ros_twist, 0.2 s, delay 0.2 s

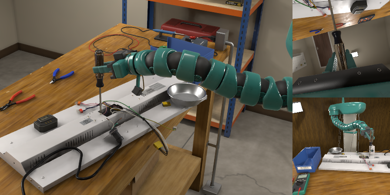R 567 596 227, 68 65 -33, -69 72 1, 25. Camera -632 850 808, 82 -29 -49, -31 -95 3

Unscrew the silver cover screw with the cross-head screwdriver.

twist: {linear: {x: 0.003, y: 0.004, z: 0.001}, angular: {x: -0.04, y: 0.01, z: 0.33}}
gripper: {position: 0.000}
